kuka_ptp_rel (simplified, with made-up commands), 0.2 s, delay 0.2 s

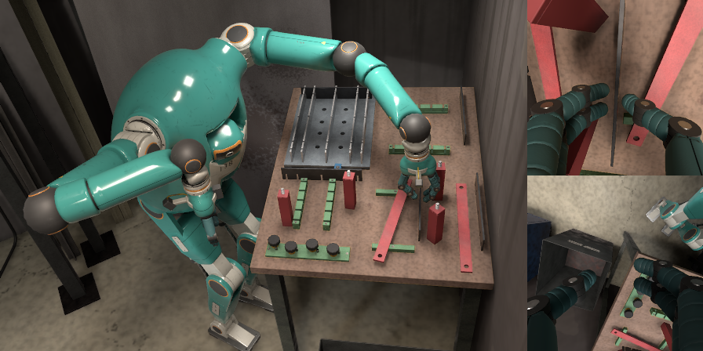R joints 25 111 17 131 -61 93 99, 310 -322 258, 0 0 -100, -68 73 0, 39, tips 0 -29 146, 12 27 147, -12 27 147. L joints 104 36 -82 54 -90 79 -120, 651 122 79, 8 3 -100, -94 -32 -9, 13, tips 0 16 145, 12 -14 146, -12 -15 147. Torso joints 434. Base. Camera 977 -945 1267, -44 57 -69, 86 50 -14

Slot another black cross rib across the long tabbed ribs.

R: PTP_REL {A1 0.02, A2 -0.05, A3 0.02, A4 0.00, A5 -0.01, A6 0.05, A7 0.02}
R: GRIP(39.5)
L: PTP_REL {A1 -0.34, A2 -0.43, A3 -0.13, A4 -0.27, A5 -0.20, A6 -0.41, A7 0.11}
L: GRIP(12.9)
